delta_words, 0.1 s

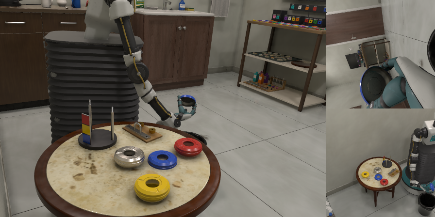R 166 546 1447, 12 -59 80, 85 48 23, 92, tips 15 -8 124, 23 99 126, 6 99 126, -10 43 56, -22 42 51. Base. Camera 1030, 2 38 93, 100 -6 0

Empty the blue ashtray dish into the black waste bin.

R right 3 up 1 near 4 tipnear 2 ccw 1 tipright 1 close 15t501520503i499487502m500491500r500499500l500500500 B500500500
